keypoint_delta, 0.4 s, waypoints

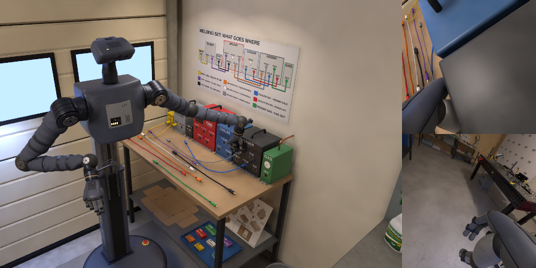R -414 954 1156, 19 98 -6, 14 -9 -99, 23, tips 15 28 124, 24 66 125, 6 66 125, -10 40 66, -21 39 59. L 270 997 1790, 33 91 -26, 64 -42 -65, 9, tips 11 -35 123, 26 -58 126, 5 -60 125, -10 -43 56, -22 -41 51. Base. Camera 1938, 1 44 90, 100 -3 0

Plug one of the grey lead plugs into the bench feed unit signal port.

R502500501499500504500499495t500499500i500500500m500500500l500500499 L502499501497504506509496494t510470486i495517493m500516492r500501500l501500500 B500500500
